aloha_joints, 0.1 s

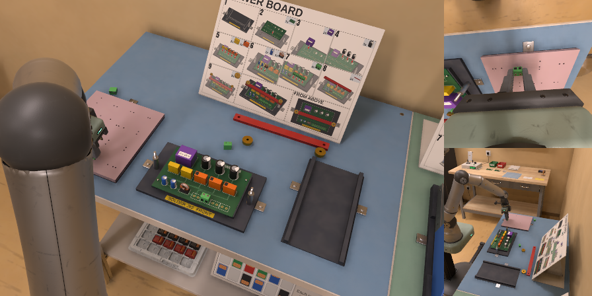R joints -18 18 23 111 -16 47 49, 428 281 33, 13 0 -99, -3 100 0, 19. Torso joints 410. Base. Camera -12 -209 760, 61 22 -76, 40 -91 6
[-0.321, 0.323, 0.406, 1.937, -0.287, 0.824, 0.860, 0.17, 0.410, 0.000, 0.000, 0.000]

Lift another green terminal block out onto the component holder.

[-0.322, 0.326, 0.405, 1.939, -0.289, 0.820, 0.861, 0.00, 0.410, 0.000, 0.000, 0.000]
